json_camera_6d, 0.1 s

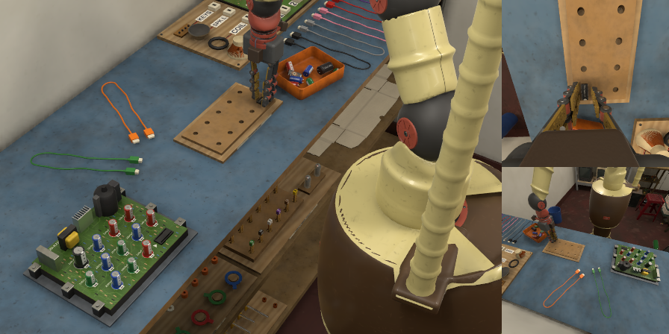R 28 -189 1885, -1 73 69, -84 -38 38, 25. Camera 1961, 1 -73 -69
{"arm": {"position": [0.028, -0.189, 1.885], "rotation": [-0.541, 0.573, -0.615, -0.841, -0.381, 0.385], "gripper": 0.025}}

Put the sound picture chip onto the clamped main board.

{"arm": {"position": [0.029, -0.188, 1.885], "rotation": [-0.541, 0.574, -0.615, -0.841, -0.383, 0.383], "gripper": 0.000}}
